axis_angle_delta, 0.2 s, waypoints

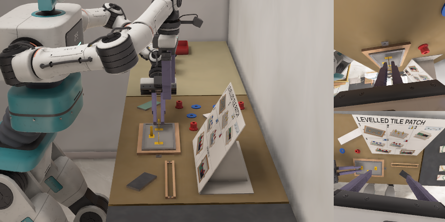R 436 -62 249, 0 0 -100, 0 -100 0, 128. L 380 148 44, 8 -78 -61, 100 10 1, 15. Base. Camera 578 -1612 822, -9 92 -39, 100 9 -1

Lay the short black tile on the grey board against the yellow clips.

right position: -0.1 -0.2 -0.3; rotation: 0.00 0.00 -1.00 2.0; gripper: 8.8
left position: 0.0 0.0 0.5; rotation: 0.35 -0.92 0.19 0.1
base: -0.1 0.0 0.0
